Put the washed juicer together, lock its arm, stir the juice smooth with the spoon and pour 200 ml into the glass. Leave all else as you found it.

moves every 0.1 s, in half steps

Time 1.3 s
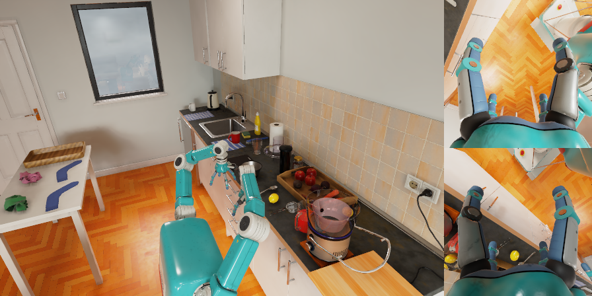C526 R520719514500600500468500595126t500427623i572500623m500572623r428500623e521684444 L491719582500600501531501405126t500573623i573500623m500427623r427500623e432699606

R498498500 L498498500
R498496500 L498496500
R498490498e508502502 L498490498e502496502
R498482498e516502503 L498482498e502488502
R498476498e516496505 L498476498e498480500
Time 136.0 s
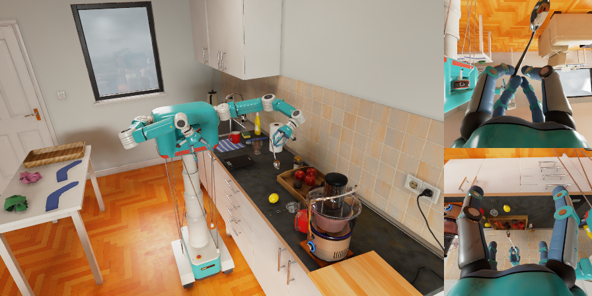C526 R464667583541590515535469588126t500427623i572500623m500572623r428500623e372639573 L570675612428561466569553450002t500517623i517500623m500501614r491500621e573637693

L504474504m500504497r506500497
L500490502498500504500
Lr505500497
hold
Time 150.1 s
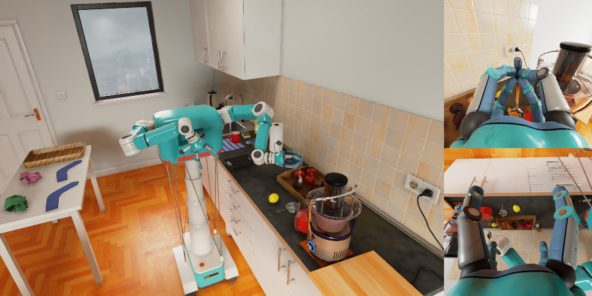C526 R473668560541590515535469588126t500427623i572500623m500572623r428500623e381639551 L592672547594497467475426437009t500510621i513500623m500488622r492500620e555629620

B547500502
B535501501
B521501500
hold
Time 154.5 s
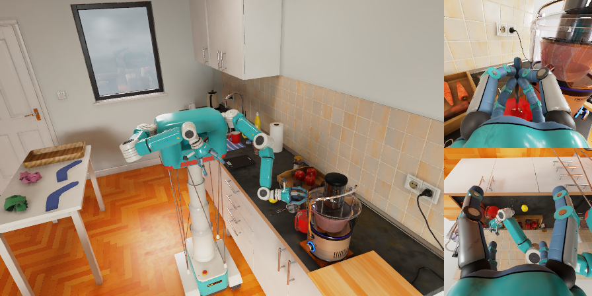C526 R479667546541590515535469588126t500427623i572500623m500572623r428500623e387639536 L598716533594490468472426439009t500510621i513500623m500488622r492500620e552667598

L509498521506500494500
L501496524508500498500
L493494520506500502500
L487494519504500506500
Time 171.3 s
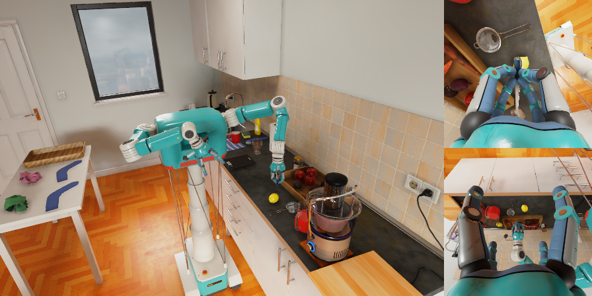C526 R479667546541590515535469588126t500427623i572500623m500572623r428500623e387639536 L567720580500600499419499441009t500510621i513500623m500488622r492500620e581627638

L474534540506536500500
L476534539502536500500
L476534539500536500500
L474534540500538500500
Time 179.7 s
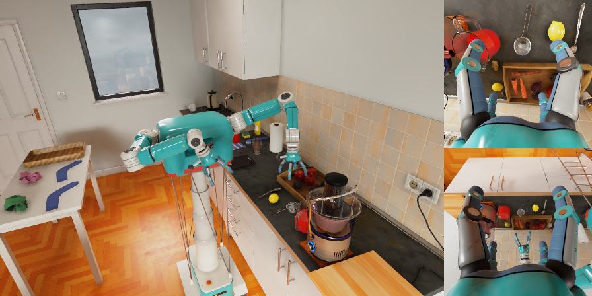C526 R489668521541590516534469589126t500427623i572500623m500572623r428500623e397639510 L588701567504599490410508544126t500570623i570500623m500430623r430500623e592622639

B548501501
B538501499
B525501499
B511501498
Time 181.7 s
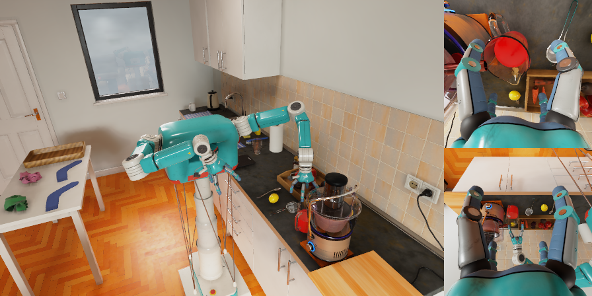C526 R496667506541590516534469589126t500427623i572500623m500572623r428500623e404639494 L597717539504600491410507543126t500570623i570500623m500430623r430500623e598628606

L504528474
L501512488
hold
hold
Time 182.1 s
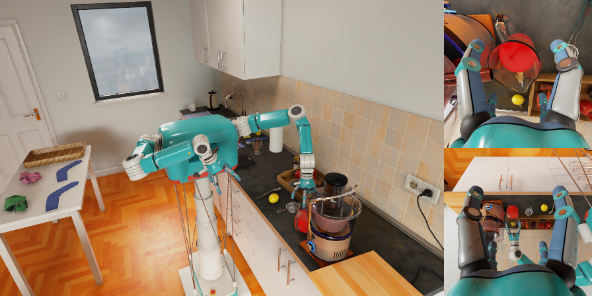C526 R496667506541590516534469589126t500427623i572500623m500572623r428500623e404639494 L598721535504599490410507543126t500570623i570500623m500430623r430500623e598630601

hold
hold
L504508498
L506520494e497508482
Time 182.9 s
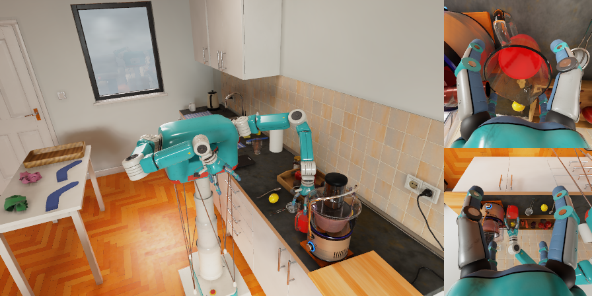C526 R496667506541590516534469589126t500427623i572500623m500572623r428500623e404639494 L599731532504599491410507542126t500570623i570500623m500430623r430500623e597635596

L500512500
hold
hold
hold
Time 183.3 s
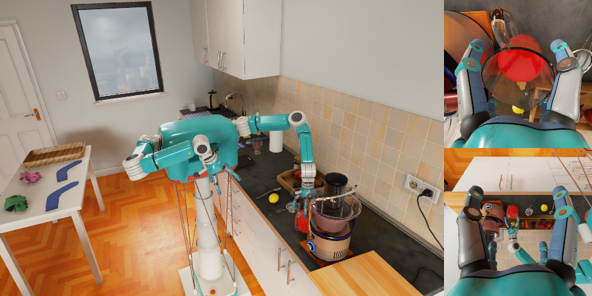C526 R496667506541590516534469589126t500427623i572500623m500572623r428500623e404639494 L600733532504599490410508542126t500570623i570500623m500430623r430500623e597637595

Lt500491500i492500500m500509500r509500500
Lt500488500i489500500m500512500r512500500
Lt500489500i489500500m500512500r512500500
Lt500493500i490500499m500511500r511500500
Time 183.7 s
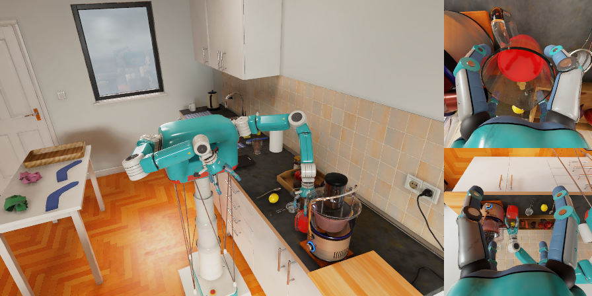C526 R496667506541590516534469589126t500427623i572500623m500572623r428500623e404639494 L600733532504599490410508542106t500559623i560500624m500439623r439500623e597637595

Li494500500m500499500r498500500
Lt500495502i484500501m500518501r519500501
Lt500482501i466500498m500538497r538500497
Lt500471499i452500492m500552490r552500490
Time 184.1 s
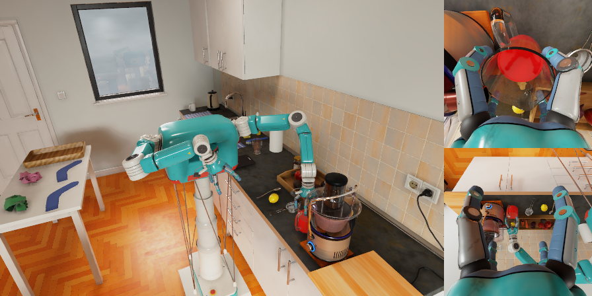C526 R496667506541590516534469589126t500427623i572500623m500572623r428500623e404639494 L600733532504599491410507542102t500557624i558500623m500441623r441500623e597637595

Li452500491
hold
hold
hold
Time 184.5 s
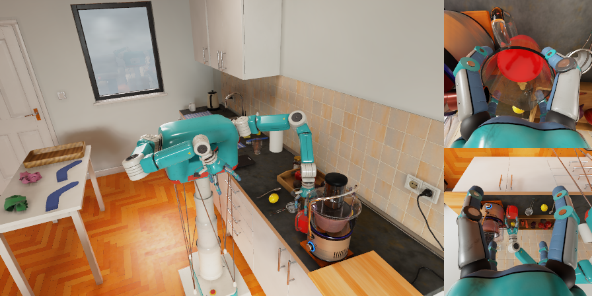C526 R496667506541590516534469589126t500427623i572500623m500572623r428500623e404639494 L600733532504599490410508542101t500556624i557500623m500441623r441500623e597637595

L496494504
L496490508
L493486518
L490480531
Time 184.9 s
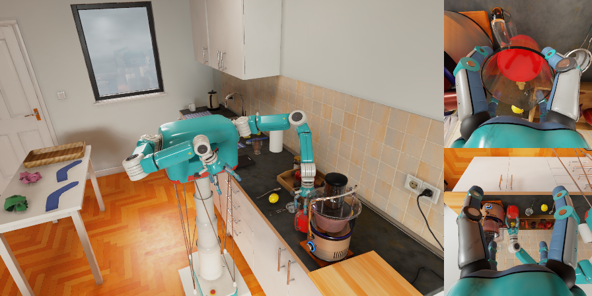C526 R496668506541590516534469589126t500427623i572500623m500572623r428500623e404639494 L599732534504600491410507542101t500556625i557500623m500441623r441500623e598636596

L485476545
L481468549
L483438545
L486410531e499456552
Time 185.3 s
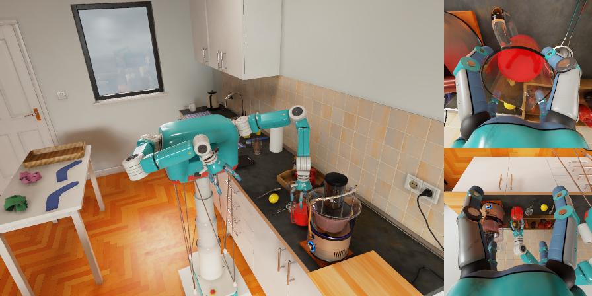C526 R496667506541590516534469589126t500427623i572500623m500572623r428500623e404639494 L596727543504600491410507542101t500556625i557500623m500442623r441500623e599631606

L487402525
L487402525
L485400523500498500500
L479402515498496500500
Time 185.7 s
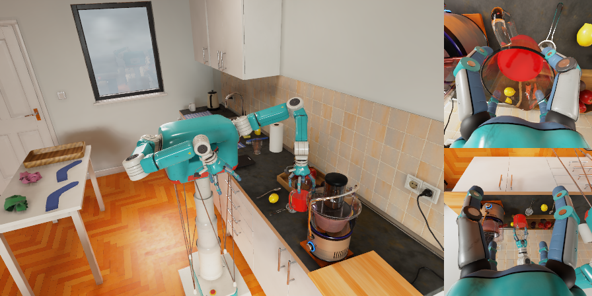C526 R496667506541590516534469589126t500427623i572500623m500572623r428500623e404639494 L593707548504599490409508542101t500556625i557500623m500442623r441500623e599623618

L463408492496490502500
L450412467496482504500e487470481
L439418448496478506500e484466459
L438422442494476506500e481468451
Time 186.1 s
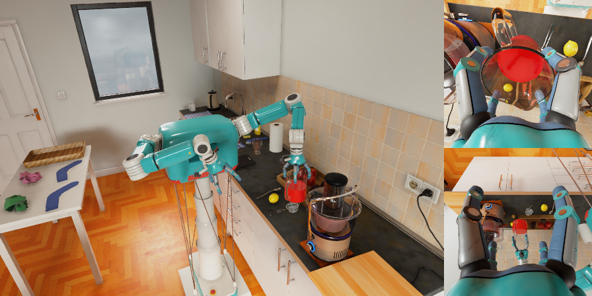C526 R496667506541590516534469589126t500427623i572500623m500572623r428500623e404639494 L584690542503599489405506530101t500556625i557500623m500442623r441500623e596617616

L440424441492476506500e477468449
L444422441492476504500e473466450
R496496504 L452418439492476504500e471468450
L462416434492476504500e469470450
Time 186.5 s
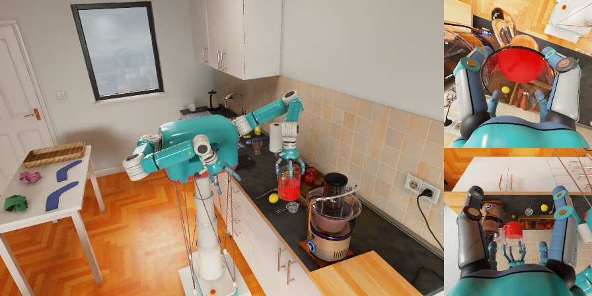C526 R496667506541590516534469589126t500427623i572500623m500572623r428500623e404639494 L573675528502599485401504512101t500556625i557500623m500442623r441500623e591610605

L474416433492476504500e467472450
L482416431492478504500e465476450
L490416430492478504500t500473497i452499491m499550490e461478448
L494416430492476502500m499550490e459482446
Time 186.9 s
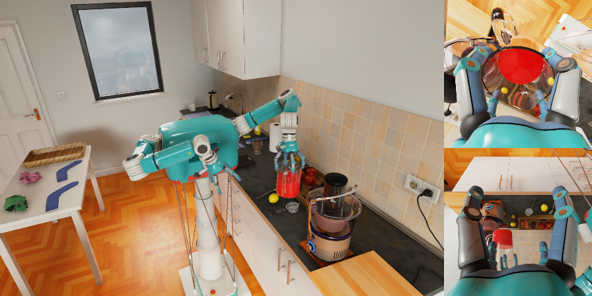C526 R496667506541590516534469589126t500427623i572500623m500572623r428500623e404639494 L569659512502598481400500494101t500556624i557500623m500442623r441500623e583605593

L496414430490476503500m499550490e455484445
L496416432490478503500t500473498m499550490e451488445
L497432446492482502500m499550490e455492453
L498448464494486502500m499550490e466496466
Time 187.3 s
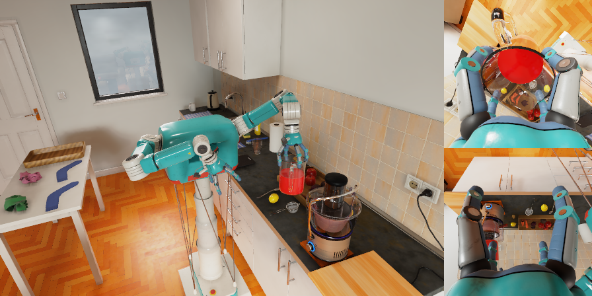C526 R496667506541590516534469589126t500427623i572500623m500572623r428500623e404639494 L569644496504597477403498477101t500556624i557500624m500442623r441500623e572603580

L499468484m498550490e483498483
L500482498496498500500m498550490e496498496
Lm498550490e500498504
Lm498550490
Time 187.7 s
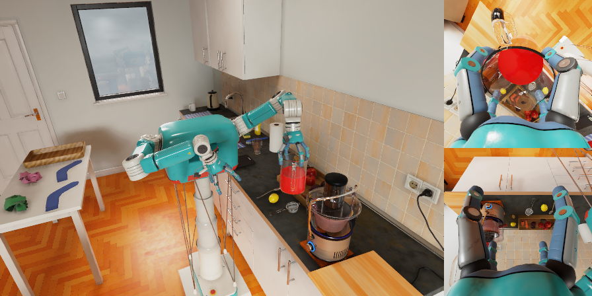C526 R496668506541590516534469589126t500427623i572500623m500572623r428500623e404639494 L569641494504597476403497474101t500556624i557500624m500442623r441500623e570603577

L498488506m498550490
Lm498550490 B498500499
Li452499491m498550490 B493500499
Li452499491m498550490 B488500500
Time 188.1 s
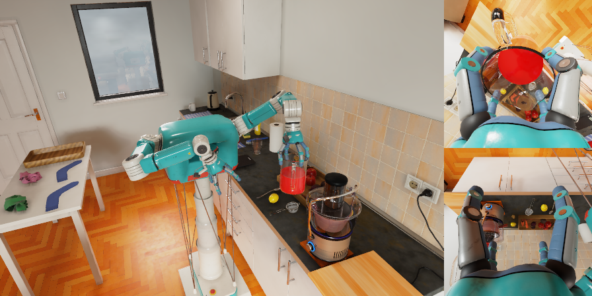C526 R495668506541590516534469589126t500427623i572500623m500572623r428500623e403639496 L569642494504597476403497475101t500556624i557500624m500442623r441500623e570603579

Li452499491m498550490 B483500502
Li452499491m498550490r551499490 B478499504
Li452499491m498550490r551499490 B473499505
Li452499491m498550490r550499490 B469499505
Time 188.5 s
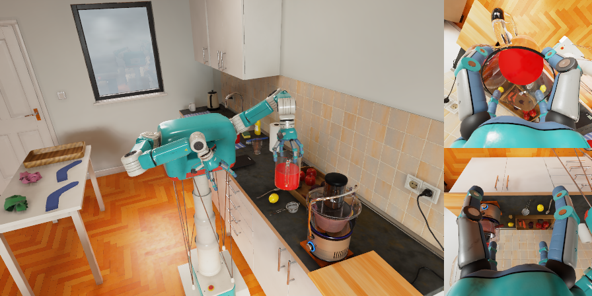C526 R491667515541590516534469589126t500427623i572500623m500572623r428500623e399639505 L565641503504597476403497475101t500556624i557500624m500442623r441500623e566602587

L496490506i452499491m498550490r550499490 B464499505
Li452499491m498550490r551499490 B460499505
Li452499491m498550490r551499490 B456498505
Li452499491m498550490 B452498505
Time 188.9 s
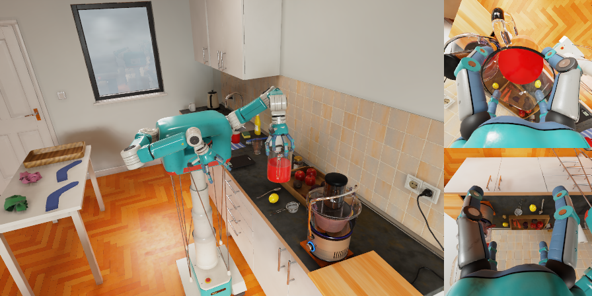C526 R485668532541590516534469589126t500427623i572500623m500572623r428500623e393639521 L559642519504597476403497475101t500556624i557500624m500442623r441500623e560603604

R498496506 Lm498550490r550499490 B447499502
L494486506496500500500i452499491m498550490 B444499501
L494486506i452499491m497550490r551499490 B441499501
Li452499491m497550490r551499490 B438499501
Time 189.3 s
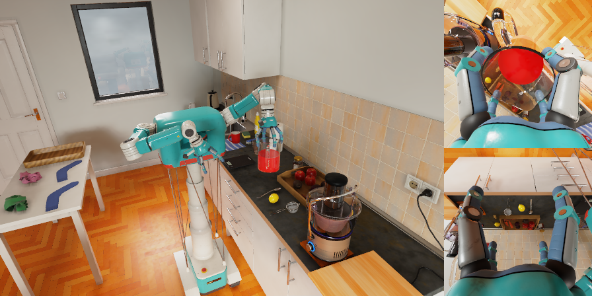C526 R477667555541590516534469589126t500427623i572500623m500572623r428500623e385639543 L550641543504597475403497474101t500556624i557500624m500442623r441500623e551602627

Li452499491m497550490r551499490 B436499500
Lm497550490r551499490 B434499500
Lm497550490r551499490 B431499499
Li451499490m497550490r551499490 B429499499
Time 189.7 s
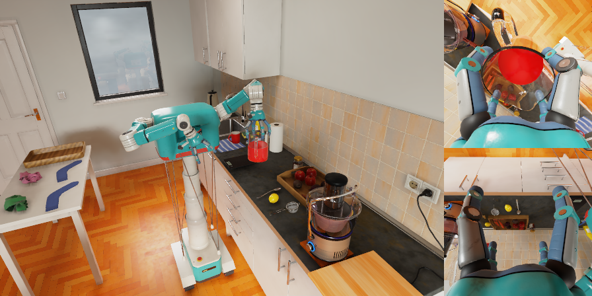C526 R466668582541590516534469589126t500427623i572500623m500572623r428500623e374639571 L540642570504597475403497474101t500556624i557500624m500442623r441500623e540603655

L496488508i451499490m497550490r551499490 B428499498
Li452499490m497550490r551499490 B427499498
Li452499491m497550490r551499490 B427500498
Li451499491m497550490r551499490 B427500498
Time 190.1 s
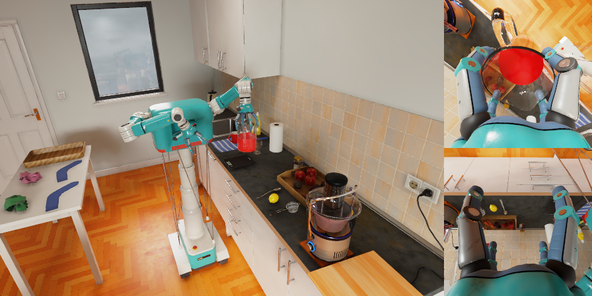C526 R454667612541590516533469589126t500427623i572500623m500572623r428500623e363639600 L528641601504597475403497474101t500556624i557500624m500442623r441500623e529603685

Li451499491m497550490r551499490 B427500498
Li451499490m497550490r551499490 B427500497
Li451499490m497550490r551499490 B428500497
Li451499490m497550490r551499490 B429500498
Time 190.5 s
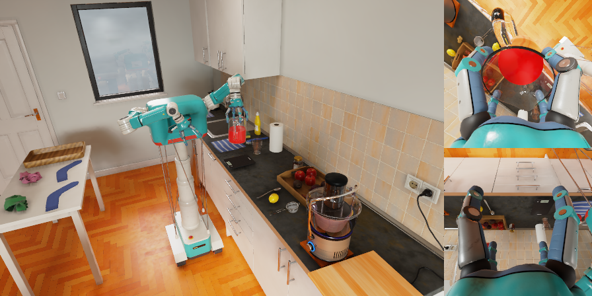C526 R442667642541590516534469589126t500427623i572500623m500572623r428500623e350639631 L515642630504597475403497474101t500556624i557500624m500442623r441500623e517603715

Li451499490m497550490r551499490 B430500498
Li451499490m497550490r551499490 B432500498
Li451499490m497550490r551499490 B434500499
Lt500474498i451499490m497551490r551499490 B436500499
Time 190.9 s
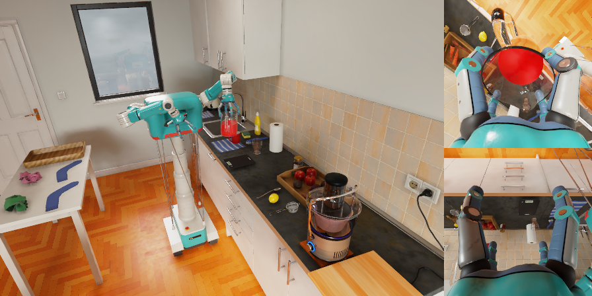C526 R431667670541590516534469589126t500427623i572500623m500572623r428500623e339639659 L504641658504597475403497474101t500556624i557500624m500442623r441500623e506603743

Li451499490m496551490r551499490 B439500499
Li451499490m496550490r551499490 B443500499
Li451499490m496550490r551499490 B446500499
Li451499490m496550490r551499490 B449500499
